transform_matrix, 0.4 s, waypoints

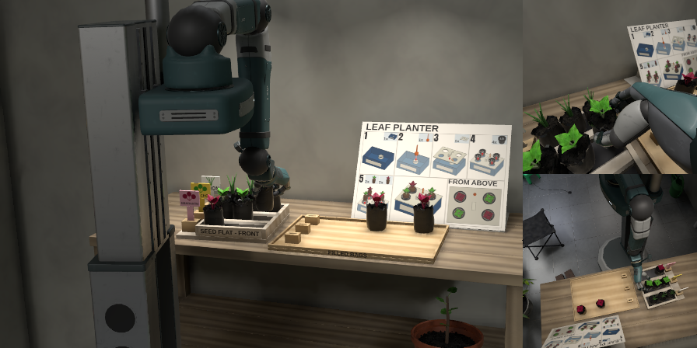R 124 527 110, -42 60 -68, 82 57 0, 43, tips 15 17 125, 22 74 125, 4 75 125. Base. Camera 363 -1516 634, -12 97 -22, 99 11 -4
matrix: -0.390 0.820 -0.419 0.124 0.559 0.573 0.599 0.527 0.732 0.000 -0.682 0.110; gripper: 0.043; thumb: 0.015 0.017 0.125; index: 0.022 0.074 0.125; middle: 0.004 0.075 0.125
base: 0.000 0.000 0.000

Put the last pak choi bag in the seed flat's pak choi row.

matrix: -0.392 0.817 -0.422 0.119 0.557 0.577 0.597 0.528 0.732 -0.001 -0.682 0.073; gripper: 0.028; thumb: 0.016 0.024 0.124; index: 0.021 0.071 0.125; middle: 0.004 0.073 0.124
